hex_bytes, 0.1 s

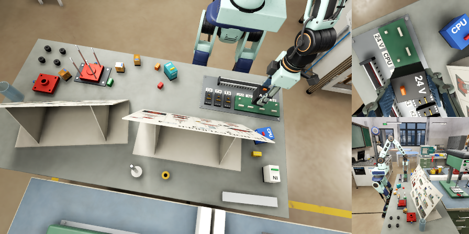R 371 657 379, -1 100 1, -28 0 -96, 55. Base. Camera 778, 5 92 39, 100 -5 0

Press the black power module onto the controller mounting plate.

9147ED8298067F77ACAB1800800800
